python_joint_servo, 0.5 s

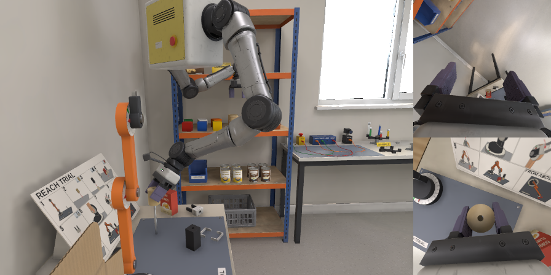R joints -9 35 -107 97 26 -51 98, -258 -143 156, -66 12 -74, 17 99 0, 40. L joints 41 22 -36 95 43 -115 39, 542 187 455, 0 0 -100, 0 -100 0, 94. Torso joints 673. Base. Camera -658 -903 536, 64 74 -21, 76 -65 -2
right.servo_j([-0.161, 0.607, -1.869, 1.686, 0.457, -0.889, 1.704])
right.gripper.move(0.040)
left.servo_j([0.720, 0.392, -0.620, 1.653, 0.750, -2.011, 0.677])
left.gripper.move(0.094)
torso.move(0.673)
base.move(0.000, 0.000, 0.000)

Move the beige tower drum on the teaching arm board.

right.servo_j([-0.160, 0.592, -1.866, 1.645, 0.474, -0.865, 1.685])
right.gripper.move(0.031)
